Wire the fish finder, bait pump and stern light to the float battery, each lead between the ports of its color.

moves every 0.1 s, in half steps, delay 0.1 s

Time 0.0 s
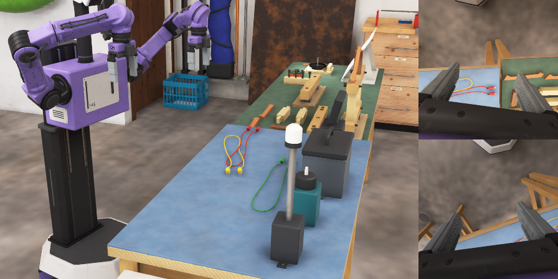C521 R424621713500600500555500583094e346588690 L490628787500600500555500584094e462596863

hold
R500496500 L500496500
R500486500e500486500 L500486500e500486500
R500470500e500470500 L500470500e500470500
R500454500e500454500 L500454500e500454500
R498440500e500444502 L498440500e498444498
R498434500e500440504 L498432500e496438498
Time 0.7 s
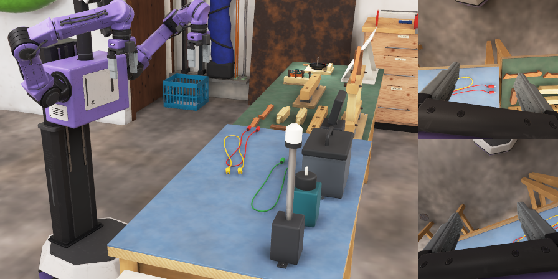C521 R424616713500600500555500583094e346582690 L490623787500600500555500584094e461590863

R500436500e500440502 L500436500e498440498
R500438500e502442502 L500438500e498440500
R500442500e500444500 L500444500e500444500
R500444500e500444500 L500444500e500444500
R500446500e500444500 L500446500e500446500
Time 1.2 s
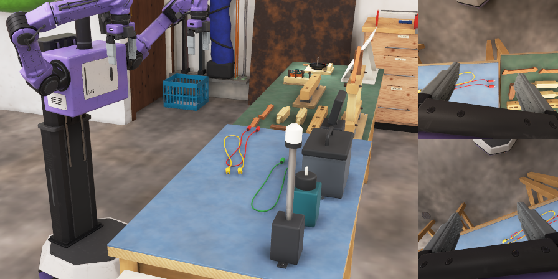C521 R424603713500600500555500583094e346570691 L490610787500600500555500584094e461577862

R500446500e500444500 L500446500e500446500
R500446500e500446500 L500446500e500446500
R500446500e500446500 L500446500e500446500
R500448500e500446498 L500448500e500446502
R500454500e500448496 L500454500e504450504
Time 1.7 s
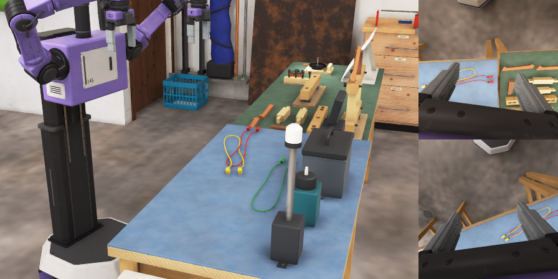C521 R424593713500600500555500583094e346561691 L490600787500600500555500584094e461568862

R500466500e499458494 L500466500e504460504
hold
hold
R500498500 L500498500
hold
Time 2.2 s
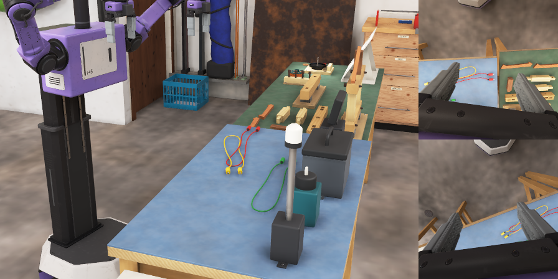C521 R424587713500600500555500583094e346553690 L490594787500600500555500584094e462561863

hold
B501500499
B505500495
B512500488
B520500479
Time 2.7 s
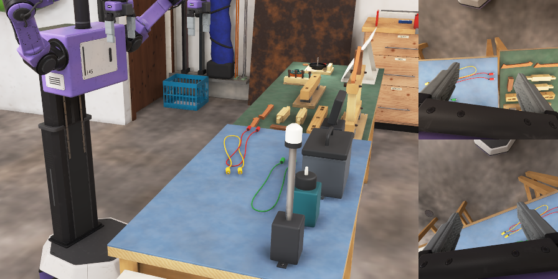C521 R424586712500600500556500583094e346553690 L491594786500600500555500583094e462561862

B527499470
L505502492 B535499462
R501502494 B542498456
B548498451
B553497444
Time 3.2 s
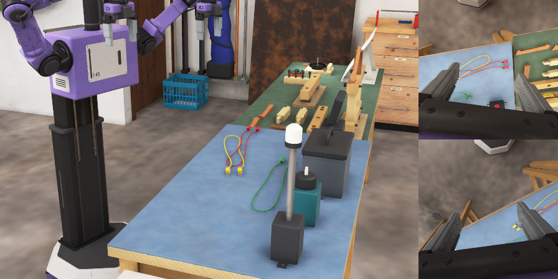C521 R426586692500600500567500574094e346553681 L503594755500600500567500574094e487561833

L500500496 B559497439
B564496434
B568496430
L499500494 B570495426
B572495424
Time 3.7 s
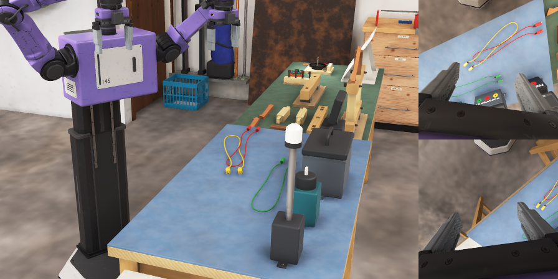C521 R424587657500600500583500555094e343553667 L514594700500600500583500556094e517561780

B574494423
R494500499 B575494423
B574494424
B573495426
B572495427
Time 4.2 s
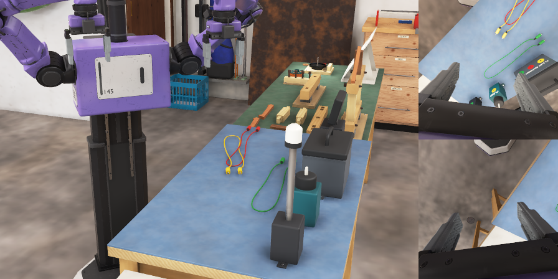C521 R411587620500600500596500530094e336554652 L509594635500600500595500530094e535561712

B569495428
B565495432
B561496438
R498498504 L498498504 B556496443
B551497448
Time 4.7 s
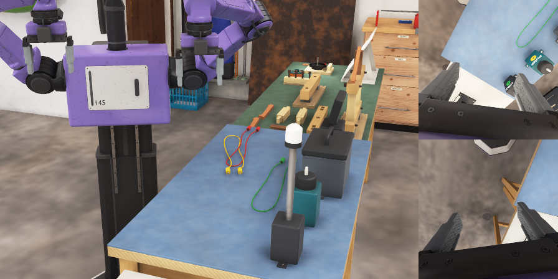C521 R391587591500600500600500505094e326554641 L490594582500600500600500506094e534561650

B545497455
R502498504 B538498462
L502498504 B530498469
B523498478
B516499486
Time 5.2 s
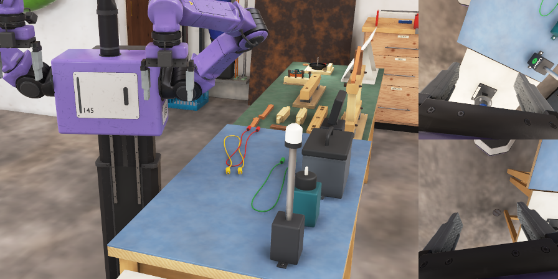C521 R378587578500600500600500492094e321553636 L474594556500600501600500493094e528561621

R504498504 L503498506 B508499493
B502499500
R504498504 L503498506 B500499505
B500499512
B500499519
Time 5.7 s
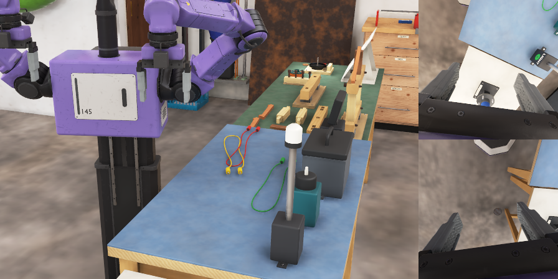C521 R378586576500600500600500493094e320553632 L475594554500600500600500493094e527561616

B500499527
L504502498 B500499534
B500499541
R504498502 B500499548
B500499554
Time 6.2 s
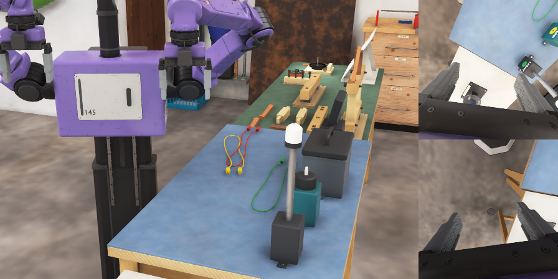C521 R391587571500600500600500506094e326553619 L490594562500600500600500506094e534561630

R502500500 B500499560
B500499564
B501499569
L502498502 B501499573
B501499578
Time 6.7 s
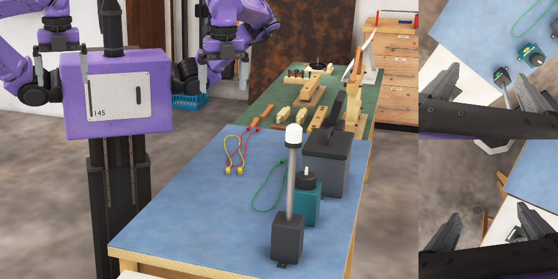C521 R413587566500600500596500526094e338553603 L512594579500600500596500527094e540561651

R502500500 B501499581
B501499583
L500500502 B501499586
B501499587
B501499588
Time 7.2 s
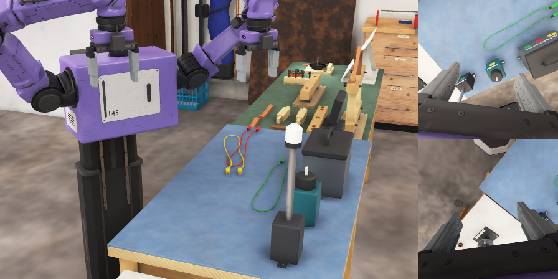C521 R445587568500600500584500554094e362553581 L536594610500600500584500554094e540561687

B501499588
B501499588
B501498587
B501498585
B501498583
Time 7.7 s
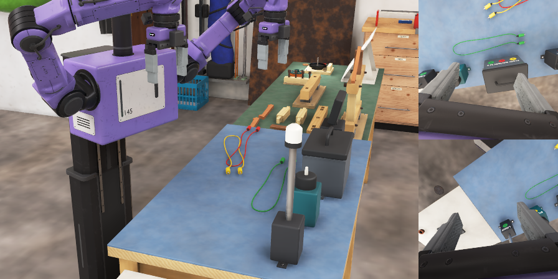C521 R479587583500600500560500580094e400553565 L550594653500600500560500580094e526561730

B502498580
B502498577
B502498574
B501498570
B501498565
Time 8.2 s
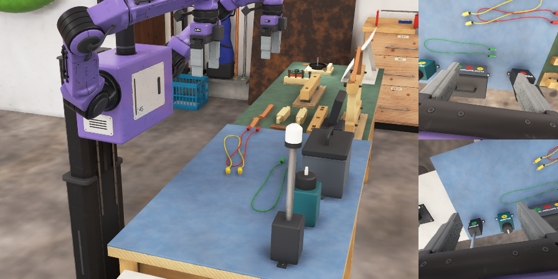C521 R502587601500600500536500593094e430553563 L550594688500600500536500593094e506561756

B502498559
L498500498 B502498554
R498500496 L500500496 B501498549
B501498543
B501498534
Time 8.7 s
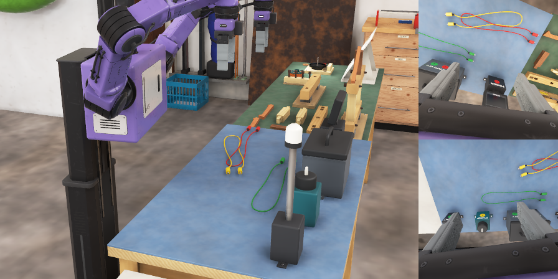C521 R513587616500600500519500598094e448553565 L546594710500600500519500598094e492561768

B501498528
B500498521
L500500496 B500498514
B500498507
R498500498
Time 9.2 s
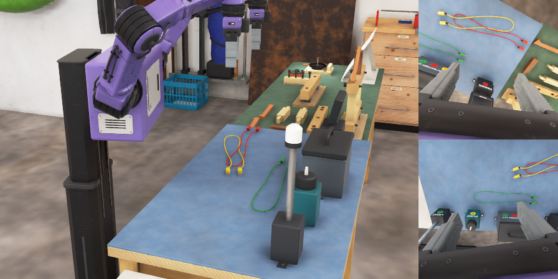C521 R517587624500600500511500599094e458553568 L542594720500600500511500599094e482561775

hold
hold
hold
hold
L507530533501480494460 B500500500
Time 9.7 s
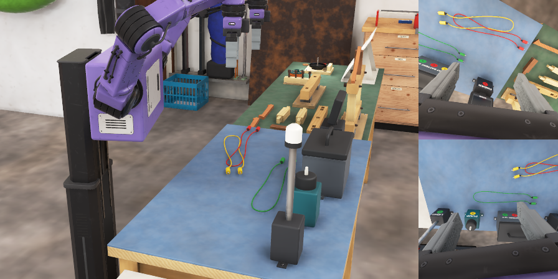C521 R517587624500600500511500599094e458553568 L542594720500600500511500599094e482561774

L513564563499462488460
L519596584500446482460
L519614588502442480473e472574576
L517622580504440480500e474576568
L514626573506440480500e477576558
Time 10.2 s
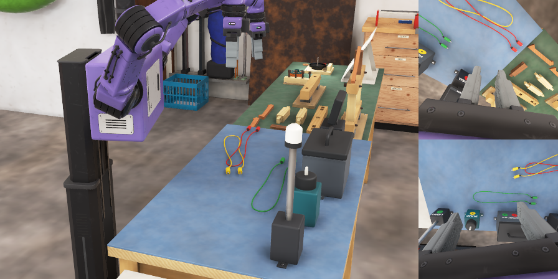C521 R517587624500600500511500599094e458553568 L545609733509600502482500598027e478569784

L514626567508440481500e480572548
L513628565510440481500
L513630565509440483500
L510630567511440483500
L511630565513442483500
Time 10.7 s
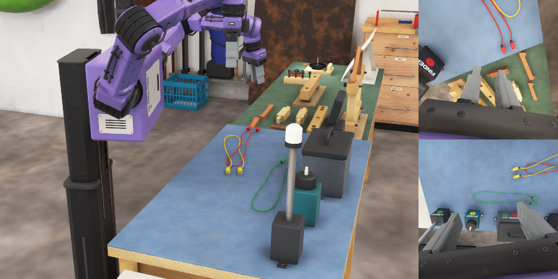C521 R517587624500600500511500599094e458553568 L548638749519597515439500579027e474585795

L509630563515442485500e511538507
L509632563515440487500e520526500
L507632563517440487500e533514489
L507634561517440489500e548502476
L505626555517444489500e559498467
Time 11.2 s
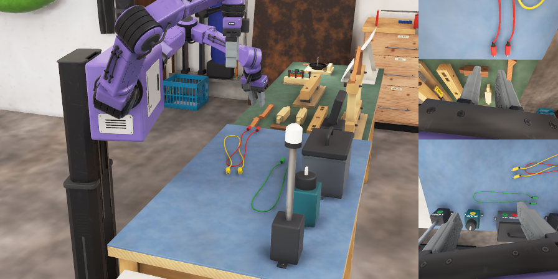C521 R517587624500600500511500599094e458554568 L550666761517593534411500546027e479590794

L503590538513460493500e549500472
L502548520
L501516508
hold
hold
